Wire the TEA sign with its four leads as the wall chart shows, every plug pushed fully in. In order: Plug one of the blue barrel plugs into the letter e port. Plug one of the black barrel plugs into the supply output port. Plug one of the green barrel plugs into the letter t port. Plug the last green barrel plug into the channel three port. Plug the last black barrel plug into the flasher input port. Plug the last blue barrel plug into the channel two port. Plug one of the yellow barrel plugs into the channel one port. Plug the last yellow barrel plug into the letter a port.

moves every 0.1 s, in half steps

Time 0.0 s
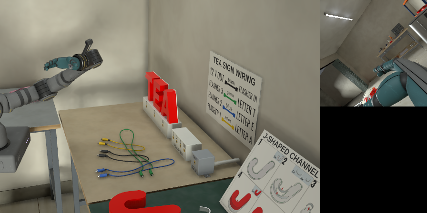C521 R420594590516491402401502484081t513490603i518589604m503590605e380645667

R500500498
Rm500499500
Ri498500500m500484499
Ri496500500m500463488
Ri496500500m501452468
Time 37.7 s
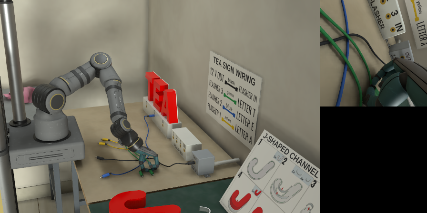C521 R498705599511594467595500530000t514529591i515547592m506536562e443614662

Rt500500499i500499499
Rt501503498i501497498
Rt501507497i501495497m500500497
hold
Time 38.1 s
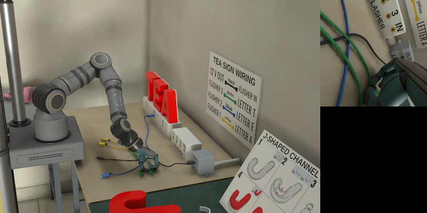C521 R498705599511594467595500530000t514529590i516545591m506536562e443614662

Ri501496498
Rm500500497
hold
Rm500500497
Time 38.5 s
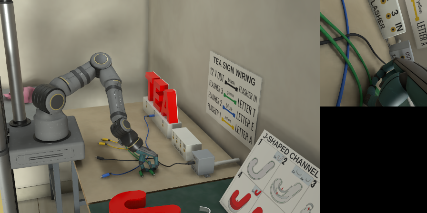C521 R498705599511594467595500530000t514530590i516545591m506536558e443614662

hold
Rm500500497
R500498500
R500478500
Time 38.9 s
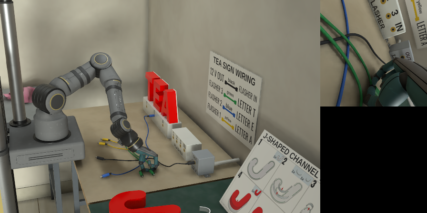C521 R498705599511594467595500530000t514530590i517545591m506536555e443614662

R499452506500498500500m500501498
R492426529500490500500t501503499i500497499m500501499e451438509
R484414563500480500500t501502499i500498499m500501501e424426518
R471430603500466500500m500500502e405434531
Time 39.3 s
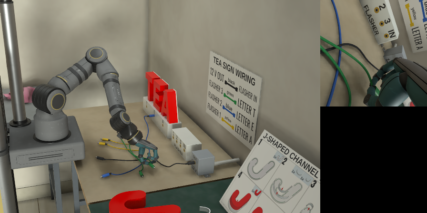C521 R497696602512594467594500534000t514529590i516545591m506537554e437607663

R463456634500456500500m500500503e396448536
R456480655500448500500t501503499i500497499e394462536
R454492666500446502500t501504499e393470530
R454494668502446502500t501505498i500496498m500500499e396474524
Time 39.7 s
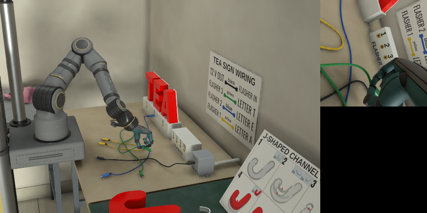C521 R492691624520593470583500555000t514529590i516545592m506537556e421599668

R454496668502444502500m500500498e401478515
R454496668502444502500t501505498i501495498e408480508
R454496668500444500500m500500498e416484503
R454496668500444500500e425486500
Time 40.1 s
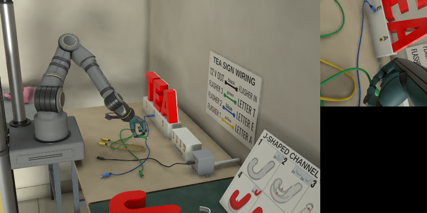C521 R485690650527594477564500577000t514529590i516545592m506537554e406596670

R454496668500444500500i501496498e435490499
R454496668502444502500t501503499i500497499e447494497
R454494668502444502500m500500502e457498498
R454494668502444502500e468502500
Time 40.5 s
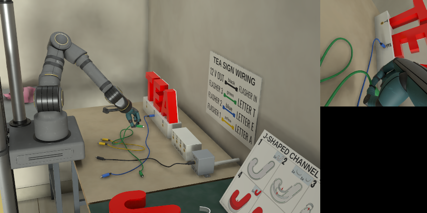C521 R480689672532594484543501590000t514529591i516545592m506537554e397595670

R456494667500444502500m500500503e476506503
R456494667500444500500e485512508
R456496667500444500500e494518515
R456494667502444500500e501524520
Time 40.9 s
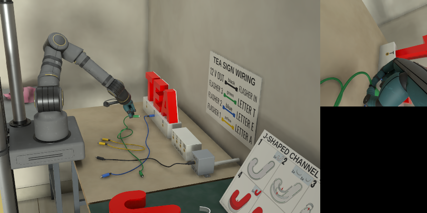C521 R472689701535594495511501599000t514529591i516545592m506537556e394597671

R456494667502446502500t501505498i501496498e507532525
R456496667502446502500i501496497m500500499e514540528
R459500663502446502500t501506498i501495497m500500498e522550531
R475514649502452502500e535564536
